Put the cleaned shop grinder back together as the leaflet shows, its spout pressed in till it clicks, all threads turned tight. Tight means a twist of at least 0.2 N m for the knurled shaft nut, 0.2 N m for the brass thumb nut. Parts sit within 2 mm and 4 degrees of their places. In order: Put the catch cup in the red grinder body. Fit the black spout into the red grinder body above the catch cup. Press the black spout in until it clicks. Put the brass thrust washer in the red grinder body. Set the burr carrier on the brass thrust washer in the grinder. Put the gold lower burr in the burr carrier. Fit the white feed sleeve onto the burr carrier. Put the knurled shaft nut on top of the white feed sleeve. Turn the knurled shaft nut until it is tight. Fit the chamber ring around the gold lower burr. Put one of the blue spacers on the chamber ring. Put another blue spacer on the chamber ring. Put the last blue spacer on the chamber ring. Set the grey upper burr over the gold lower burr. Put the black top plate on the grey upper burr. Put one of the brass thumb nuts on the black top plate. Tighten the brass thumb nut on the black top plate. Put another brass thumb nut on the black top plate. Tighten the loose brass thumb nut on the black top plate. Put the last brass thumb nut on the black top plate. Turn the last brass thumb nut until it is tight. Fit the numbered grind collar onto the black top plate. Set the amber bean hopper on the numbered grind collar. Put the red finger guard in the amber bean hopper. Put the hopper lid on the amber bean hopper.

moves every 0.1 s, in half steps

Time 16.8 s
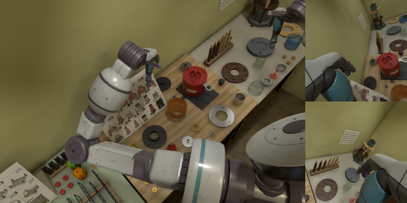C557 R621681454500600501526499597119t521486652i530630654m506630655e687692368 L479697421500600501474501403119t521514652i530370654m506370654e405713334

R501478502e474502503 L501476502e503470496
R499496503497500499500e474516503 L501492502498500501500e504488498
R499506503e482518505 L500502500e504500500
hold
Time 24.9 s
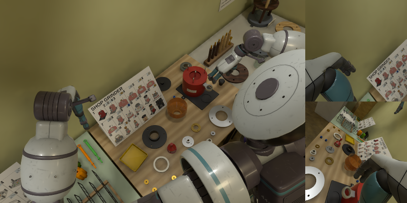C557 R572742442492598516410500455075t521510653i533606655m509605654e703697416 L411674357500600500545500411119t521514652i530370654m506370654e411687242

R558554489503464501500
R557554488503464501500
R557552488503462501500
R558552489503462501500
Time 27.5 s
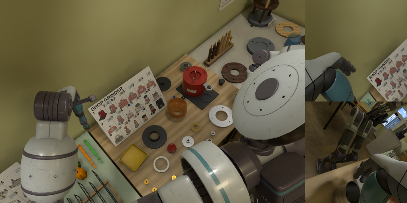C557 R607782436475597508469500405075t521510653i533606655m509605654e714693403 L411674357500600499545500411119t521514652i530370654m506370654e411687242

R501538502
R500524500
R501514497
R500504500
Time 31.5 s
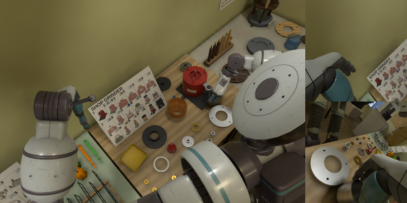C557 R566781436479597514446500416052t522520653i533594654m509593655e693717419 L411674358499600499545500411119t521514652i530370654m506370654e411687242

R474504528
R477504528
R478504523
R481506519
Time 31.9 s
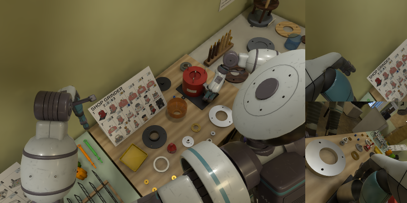C557 R561783443478597514446500416052t522520653i533594654m509593655e687721422 L411674358499600499545500411119t521514652i530370654m506370654e411687242

R488512511e489504508
R497514504
R502510499
hold
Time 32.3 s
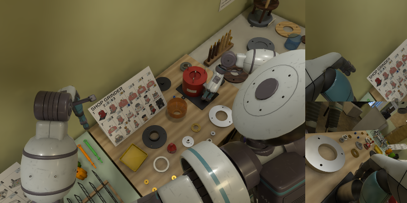C557 R559785445478596514446500416052t522520653i533594654m509593655e685721423 L411674357499600499545500411119t521514652i530370654m506370654e411687242

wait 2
Rt500509499i500495500m500495499
Rt500503500i500498500m500498500
Rt500499500i500501500m500501500
hold
Rt500499500i500501500m500501500
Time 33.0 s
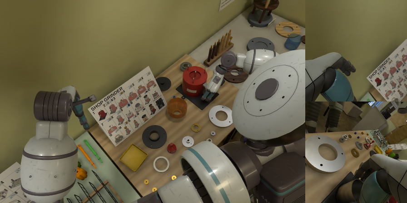C557 R559785445478596514446500416056t521519653i534595655m509595655e686722423 L411674357500600499545500411119t521514652i530370654m506370654e411687242

Ri500501500m500501500
Rt500497500i500503500m500503500
R500500500t500493500i500507500m500508500
Rt500494500
Rt500497500
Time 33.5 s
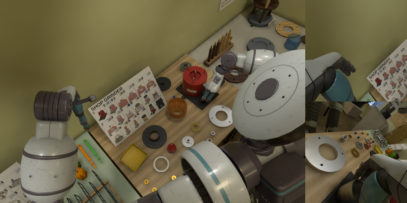C557 R559785445478596514446500416068t521513653i534601655m509601655e686722423 L411674357500600499545500411119t521514652i530370654m506370654e411687242

Ri500502500
hold
R502500499
R511500487
R524500473
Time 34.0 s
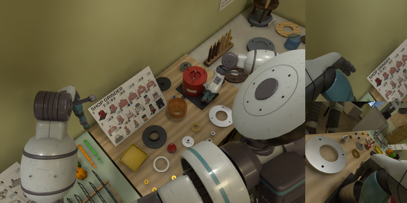C557 R561785443478597514446500416070t521513653i534603655m509603655e687721423 L411674358500600499545500411119t521514652i530370654m506370654e411687242

R535500463
R539498459t500502500i500498500m500498500
R542492459498502501500t500505500i500495500m500495500
R541482467497504499500m500495500
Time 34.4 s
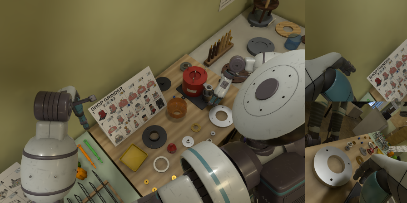C557 R569784434478596514445500417064t521515653i534600655m509600655e695716417 L411674357500600500545500411119t521514652i530370654m506370654e411687242

R534456486495510496500t500505500i500495500m500495500
R525428509494518494500t500504500i500495500m500495500
R519412531494522492500t500504500
R517414545493526490500t500504500e509458504
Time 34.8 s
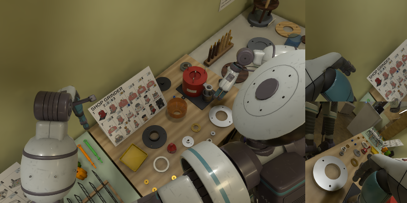C557 R575771436483598514435500424054t522520653i534595655m509594655e702707415 L411674357500600500545500411119t521514652i530370654m506370654e411687242

R519428565491528491500t500502500i500498500m500498500e504466507
R525450580490530490500t500506499i500496499m500496499e499478507
R528484590488530491500t500501500i500499500m500499500
R530512593489530492500i500501500m500501500
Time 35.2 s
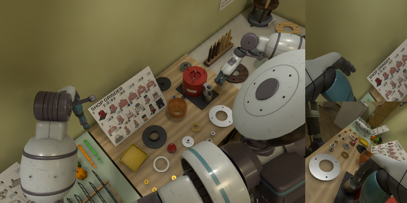C557 R581760454494600507418499442047t522524653i534592654m509592654e702702416 L411674357500600500545500411119t521514652i530370654m506370654e411687242

R529544587492528493500
R525560580492526493500
R515570569493522495500
R504570559495518496500
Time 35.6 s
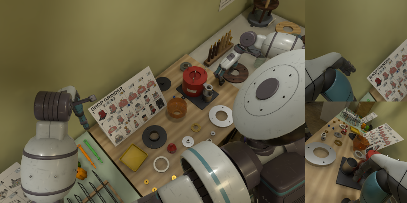C557 R586772470498600500409499458050t522523653i534593655m509593655e698707418 L411674357499600500545500411119t521514652i530370654m506370654e411687242

R499560541498512496500
R496542527501506497500
R498522513502502499500
hold
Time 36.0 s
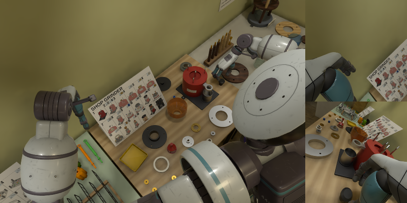C557 R586780475499600499407499462050t522523653i534593655m509593655e694712420 L411674358499600499545500411119t521514652i530370654m506370654e411687242

hold
hold
R503514494e504494500
R505526488
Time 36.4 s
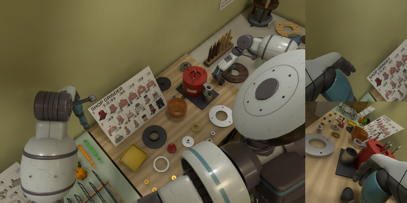C557 R586782474500600500407500462050t522523653i534593655m509593655e695711420 L411674357500600499545500411119t521514652i530370654m506370654e411687242

R504534491502502499500
R503538494
R502534495
R499524498
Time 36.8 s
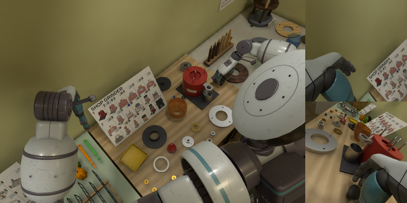C557 R587789473500600500407500463050t522523653i534593655m509593655e695713419 L411674357499600500545500411119t521514652i530370654m506370654e411687242

R498512501
hold
hold
Rt500504500i500497500m500496500
Rt500505500i500495500m500495500
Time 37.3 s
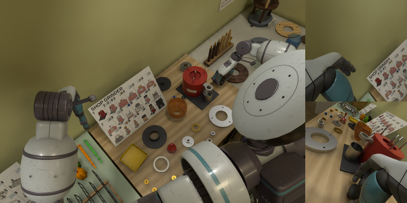C557 R587790473500600501407500463046t522525653i534592655m509591655e695714419 L411674357500600499545500411119t521514652i530370654m506370654e411687242

Rt500505500m500495500
Rt500505500i500495500m500495500
Rt500504500i500495500m500495500
Rt500504500i500495500m500495500
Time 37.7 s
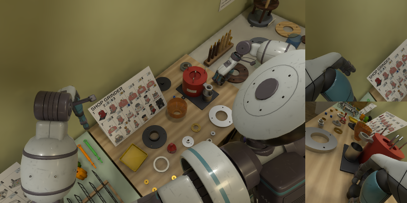C557 R587790473500600501407500463035t522530654i534586655m509585655e695714419 L411674357500600499545500411119t521514652i530370654m506370654e411687242

Rt500501500i500495500m500495500
Rt500503499i500499500m500499499
Rt500510498i499497499m500496498
Rt501518496i499494498m500494497
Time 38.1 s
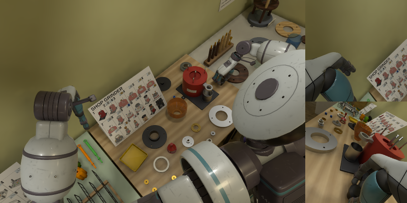C557 R587790473500600501407500463033t522530653i534584655m509584654e695714419 L411674357500600499545500411119t521514652i530370654m506370654e411687242

R500490500t501519496i499492498m500492498
R500474500i499491498
R495452496500498500500m500491497
R489434488499496498500
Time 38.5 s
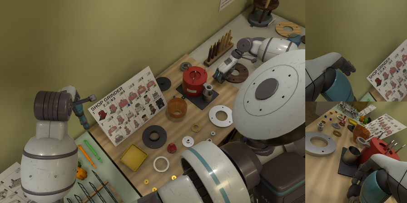C557 R586784473500600501407500462031t522532653i534584654m509584655e696712419 L411674358499600499545500411119t521514652i530370654m506370654e411687242

R484420475499494498500
R479412461500492500500e506470503
R476412447498490501500e508468502
R473416437498490501500
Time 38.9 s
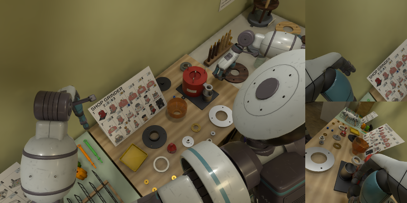C557 R581764463500600501410501456031t522532653i534584654m509583654e697706419 L411674357500600499545500411119t521514652i530370654m506370654e411687242

R467428429498492501500
R457438425498492501500
R442460431497490499500
R425482445500490500500
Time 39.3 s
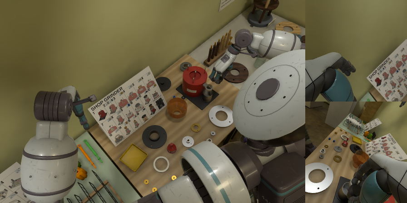C557 R570752448500600501413501450031t522532653i534584654m509583654e695705422 L412674357499600499545500411119t521514652i530370654m506370654e411687242

R424498464498492501500e443530537
R438504486
R462504498498498501500
R486504499500498500500
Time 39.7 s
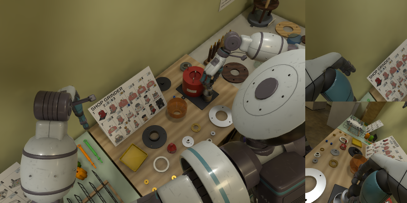C557 R559753445501600500415501447031t522532653i534584654m509583654e685710428 L411674358500600499545500411119t521514652i530370654m506370654e411687242

hold
hold
hold
R497508504497500499500
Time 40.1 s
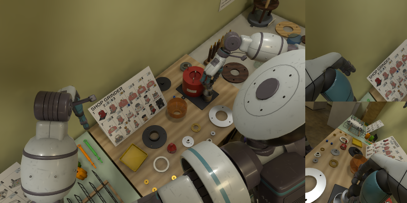C557 R559753445501600500415501447031t522532653i534584654m509583654e684711429 L411674357499600500545500411119t521514652i530370654m506370654e411687242

R497516504495500498500
R498518501
R500516500
R502516499
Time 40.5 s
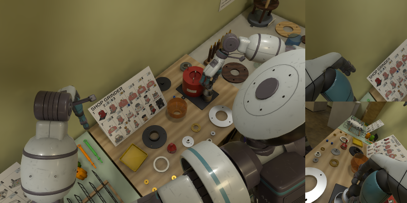C557 R559757445501600498415500447031t522532653i534584654m509583654e683712429 L411674358500600499545500411119t521514652i530370654m506370654e411687242

R502518499
R500520500
R498522501
R500522500
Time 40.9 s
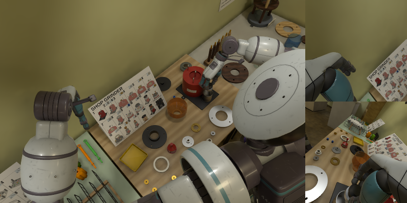C557 R558762445501600498415500447031t522532653i534584654m509583654e683714428 L411674357500600499545500411119t521514652i530370654m506370654e411687242

R500520500
R500512500
hold
hold
R500504500499500498500
